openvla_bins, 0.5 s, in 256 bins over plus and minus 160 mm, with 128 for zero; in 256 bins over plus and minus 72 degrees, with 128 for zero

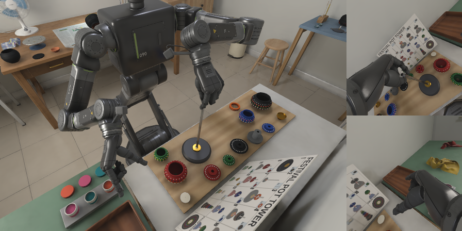R -123 185 543, 65 73 22, -51 63 -59, 68, tips 15 -9 124, 15 103 125, 6 44 74, -10 40 66, -21 39 59. L 103 -40 626, 1 68 73, -46 -65 61, 0, tips 5 -39 124, 25 -55 125, 7 -44 70, -10 -41 62, -21 -40 56. Base. Camera 1515, -1 -68 -73

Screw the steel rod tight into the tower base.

128 128 128 128 128 128 180 128 128 128 128 128 128 128 128 128 128 128 128 128 128 128 128 128 128 128 128 128 1 137 129 127 119 128 127 128 128 128 128 128 128 128 128 128 128 128 128
